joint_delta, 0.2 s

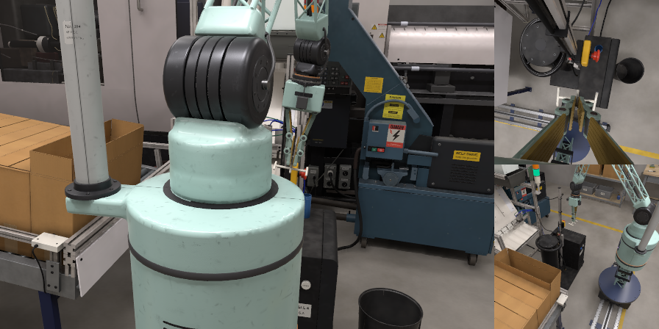R joints 11 41 121 17 22 -27, 659 -86 891, -2 12 -99, -1 -99 -12, 7. Torso joints 167. Base. Camera -623 -155 1268, 94 16 -30, 17 -98 2

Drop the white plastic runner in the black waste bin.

R528531483464478505494 B500500500
